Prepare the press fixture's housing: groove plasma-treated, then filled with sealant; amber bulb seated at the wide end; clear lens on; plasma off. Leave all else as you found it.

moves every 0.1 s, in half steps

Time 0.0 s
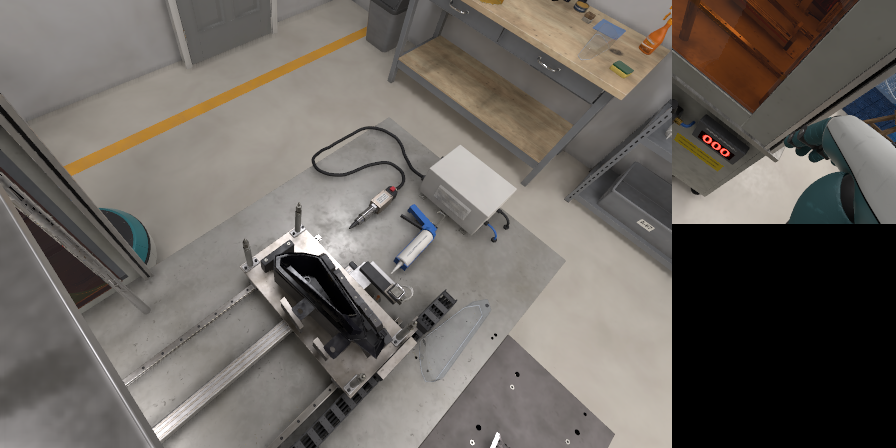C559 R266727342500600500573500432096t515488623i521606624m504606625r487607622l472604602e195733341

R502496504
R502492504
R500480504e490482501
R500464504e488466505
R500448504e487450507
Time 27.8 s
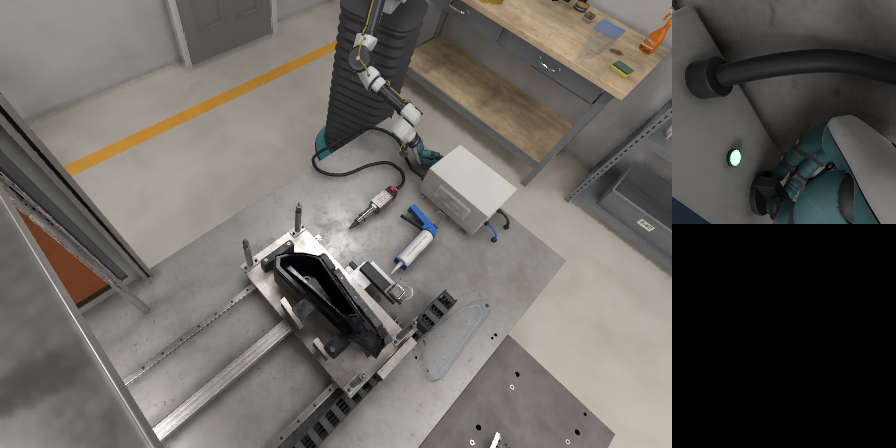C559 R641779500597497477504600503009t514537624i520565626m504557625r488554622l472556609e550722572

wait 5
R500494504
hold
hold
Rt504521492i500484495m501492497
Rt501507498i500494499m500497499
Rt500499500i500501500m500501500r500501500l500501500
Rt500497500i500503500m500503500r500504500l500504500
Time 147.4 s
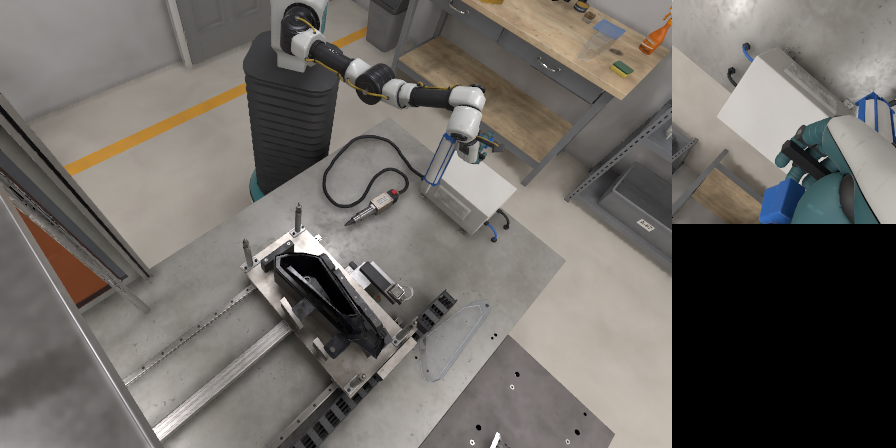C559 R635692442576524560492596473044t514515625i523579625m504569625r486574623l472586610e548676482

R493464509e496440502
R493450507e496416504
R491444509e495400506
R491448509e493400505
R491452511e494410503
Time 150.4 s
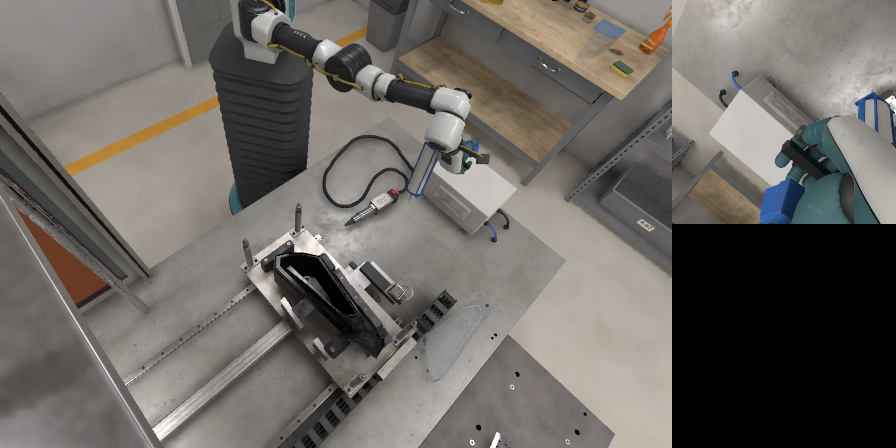C559 R612678419575524562492596472044t514515625i523579625m504569625r486574623l472586610e523648459

B472461505
B471461504
B471460504
B471459505
B471459505
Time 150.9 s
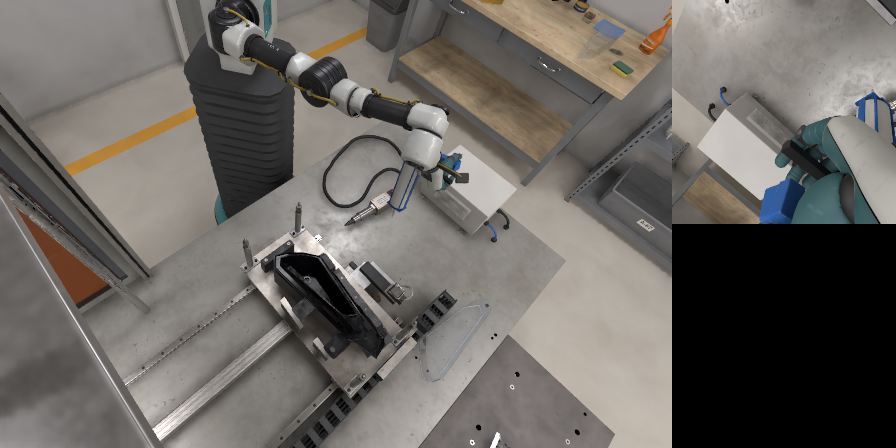C559 R598678405574524563493596472044t514515625i523579625m504569625r486574623l472586610e507648443

B471460505
B471461504
B471461504
B472462504
B473463505
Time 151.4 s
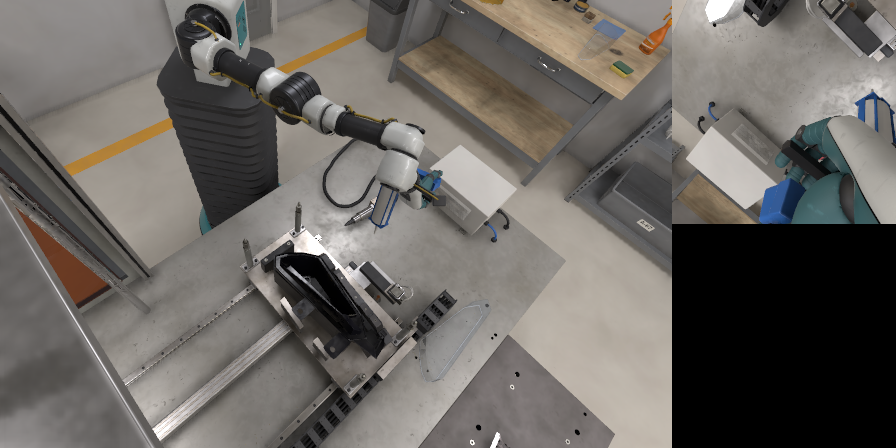C559 R580678389573524564493596472044t514515625i523579625m504569625r486574623l472586610e491648427

B474464504
B476466504
B477468504
B478470504
B480473503
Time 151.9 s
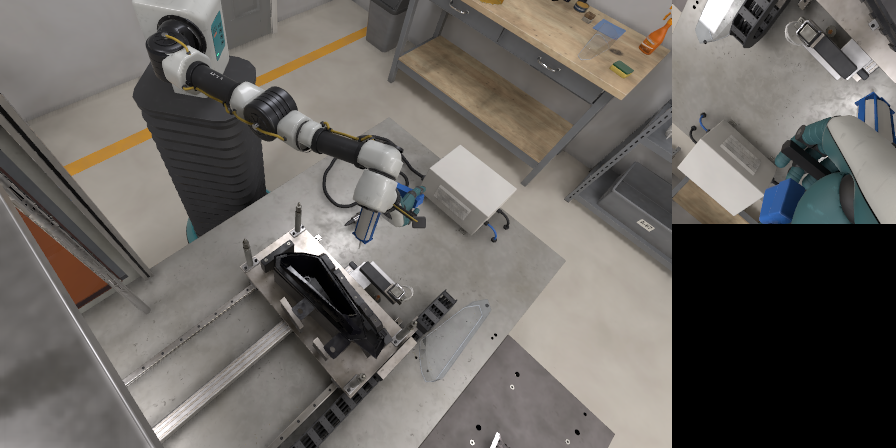C559 R568678376572524566494596472044t514515625i523579625m504569625r486574623l472586610e477648412

B482475502
B484478502
B486481502
B488483502
B491486502
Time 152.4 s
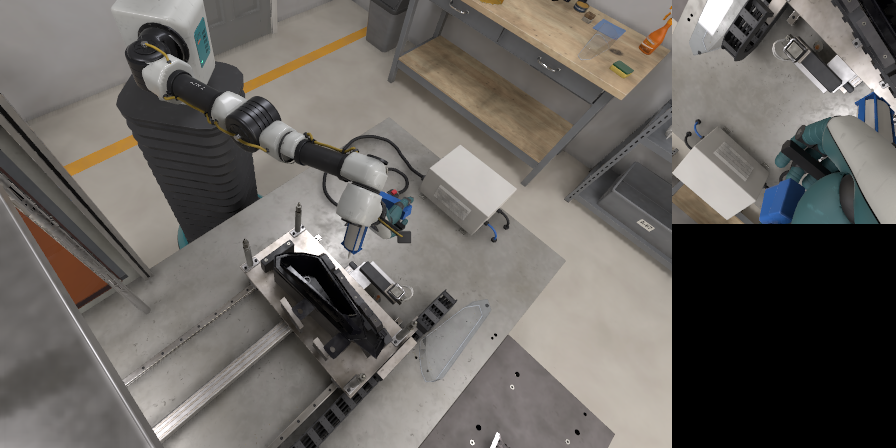C559 R560678368571524566494596472044t514515625i523579625m504569625r486574623l472586610e469648403

B493490502
B495494501
B497497500
hold
hold
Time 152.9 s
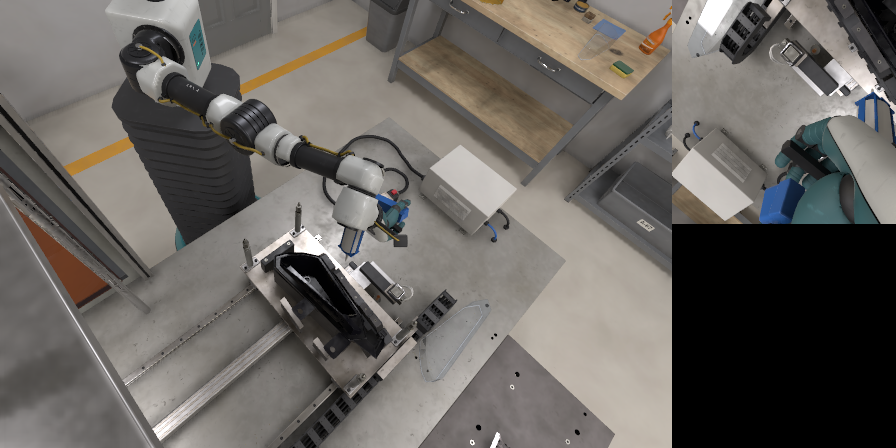C559 R559678367571524566494596472044t514515625i523579625m504569625r486574623l472586610e466648400

hold
hold
hold
hold
hold
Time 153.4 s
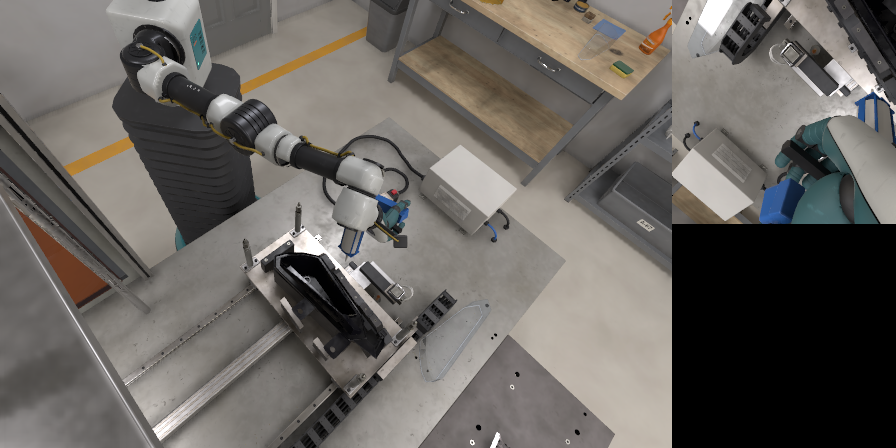C559 R559678366571524566494596472044t514515625i523579625m504569625r486574623l472586610e466648400

hold
R491494509502500504500
R491498507
R489512507
R489524507
R489516509
